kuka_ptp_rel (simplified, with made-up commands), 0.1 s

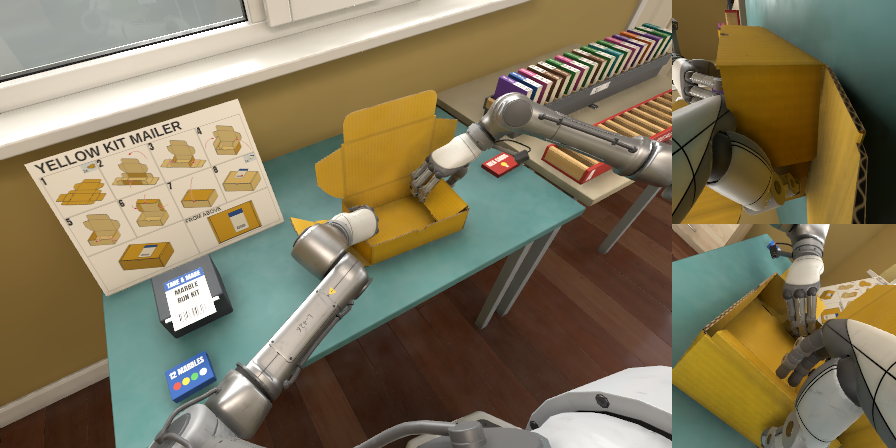R joints 40 36 -38 94 83 -64 -57, 644 -99 49, 18 18 -97, -9 98 16, 54, tips 13 16 134, 25 85 135, 6 86 136, -11 84 131. L joints 24 40 -51 108 22 -30 -42, 649 112 27, 81 -2 -59, 3 100 0, 0, tips 17 -41 134, 25 -54 136, 5 -54 135, -11 -54 130. Torso joints 647. Base. Camera 120 288 649, 64 -17 -75, -33 -94 -7

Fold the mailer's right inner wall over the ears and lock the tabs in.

R: PTP_REL {A1 0.41, A2 -0.05, A3 -0.80, A4 0.09, A5 -1.26, A6 -0.32, A7 0.56}
R: GRIP(44.1)
R: SET_thumb({thumb_x -0.8, thumb_y 1.1, thumb_z 0.0})
R: SET_index({index_x 0.1, index_y -2.7, index_z 0.0})
R: SET_middle({middle_x 0.0, middle_y -0.9, middle_z 0.0})
R: SET_ring({ring_x 0.0, ring_y -2.4, ring_z 0.0})
L: GRIP(0.1)
